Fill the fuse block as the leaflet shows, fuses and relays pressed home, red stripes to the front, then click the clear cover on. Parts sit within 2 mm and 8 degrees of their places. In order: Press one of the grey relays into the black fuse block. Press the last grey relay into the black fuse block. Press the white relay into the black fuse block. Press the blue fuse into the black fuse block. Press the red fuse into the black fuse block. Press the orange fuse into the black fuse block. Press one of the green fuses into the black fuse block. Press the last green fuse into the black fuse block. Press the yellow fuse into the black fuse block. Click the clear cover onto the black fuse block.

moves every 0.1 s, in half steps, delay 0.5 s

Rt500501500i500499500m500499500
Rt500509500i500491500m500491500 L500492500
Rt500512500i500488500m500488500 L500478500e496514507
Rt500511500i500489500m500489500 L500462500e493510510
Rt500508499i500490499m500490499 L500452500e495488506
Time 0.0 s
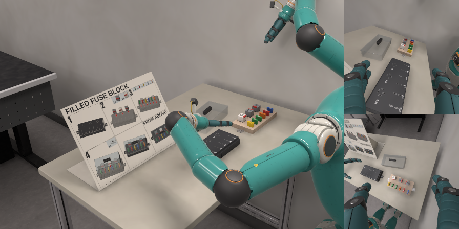C528 R597617632445583499531521593126t500425646i512574647m488574647e616596565 L529667547550544575586481453126t500575645i512426647m488426647e534653438

Rt500506500i500489500m500489500 L501456501
Rt500506500i500489500m500489500 L501464501
Rt500506500i500488500m500488500 L500478500
Rt500507500i500489500m500489500
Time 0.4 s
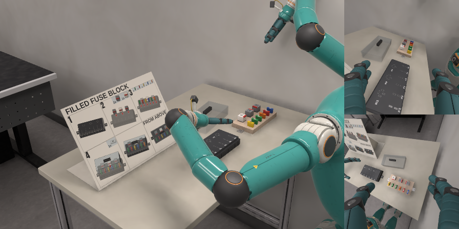C528 R597617632445583499531521593106t500438646i512561647m488561647e616596564 L529661547550544575586481453126t500575645i512426647m488426647e533654439

Rt500508500i500489500m500489500
Rt500509500i500488500m500488500
Rt500509500i500488500m500488500
Rt500509500i500488500m500488500
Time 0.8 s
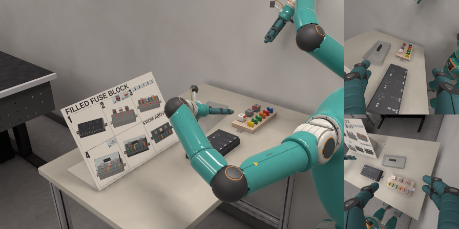C528 R597617632445583499531521593087t500444646i512549647m488549647e616597565 L529655547550544575586481453126t500575645i512426647m488426647e533651440

Rt500508500i500495500m500495500 B500502500
Rt500511500i500494500m500494500 B500505500
Rt500512500 B500509500
Rt500505500i500499500m500499500 B500513500
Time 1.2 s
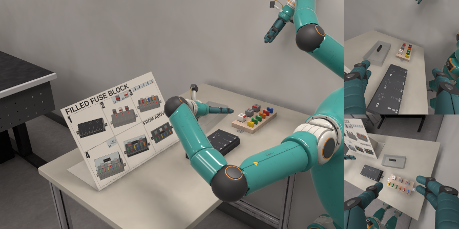C528 R597617632445583499531521593061t500455646i512533647m488533647e616597565 L529655547550544575586481453126t500575645i512426647m488426647e533651440

Rt500505499i500494499m500494499 B500517500
Rt500503500i500499500m500499500 B500521500
Rt500505499i500496499m500496499 B500524500
Rt500511497i500494498m500494498 B500526500
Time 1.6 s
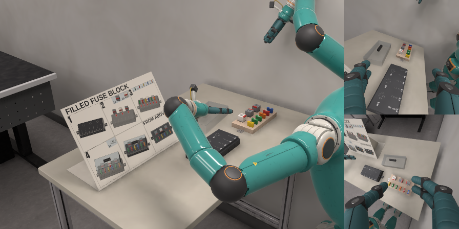C528 R596617631445583499531522593044t500466646i512527647m488527647e614597563 L528655546550544575586481453126t500575645i512426647m488426647e531651438

Rt500502500i500501500m500501500 B500529500
Ri500503501m500503501 B500531500
B500533500
B500535500
